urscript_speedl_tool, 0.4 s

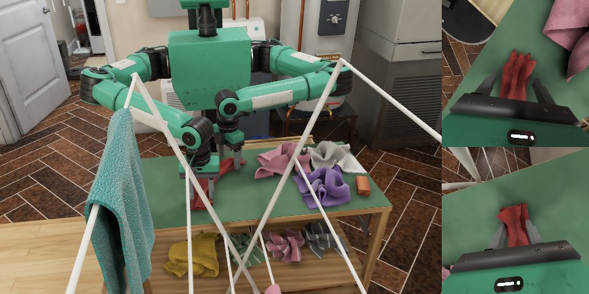R -82 665 816, -1 100 -1, -100 -1 0, 45. L 2 666 997, 0 100 1, 59 1 -80, 80. Base. Camera 1531, -2 53 85, 100 4 0

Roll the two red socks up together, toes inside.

speedl(in_tool([0.000, -0.002, 0.000, 0.00, 0.00, 0.00]), a=5) # right
rq_move(70) # right
speedl(in_tool([0.000, 0.000, 0.000, 0.00, 0.00, 0.00]), a=5) # left
rq_move(69) # left
set_base([0.000, 0.000, 0.000])
